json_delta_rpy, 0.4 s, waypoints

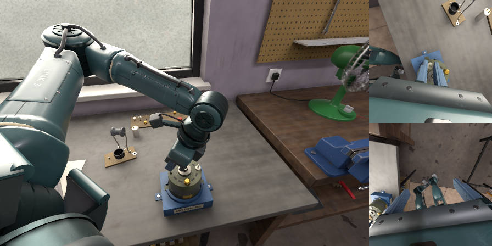R 351 -261 284, 1 0 -100, -37 -93 0, 110. L 321 236 165, -10 41 -91, 97 24 0, 15. Base. Camera 101 48 525, 66 44 -61, 55 -83 0

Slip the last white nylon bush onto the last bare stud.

{"right": {"position": {"x": 0.0, "y": 0.1, "z": 0.1}}, "left": {"position": {"x": -1.0, "y": 3.9, "z": -15.0}, "rotation": {"roll": 0.0, "pitch": 0.0, "yaw": -0.1}, "grip": 0.00}, "base": {"forward": 0.1, "left": 0.0, "turn_left": 0.0}}
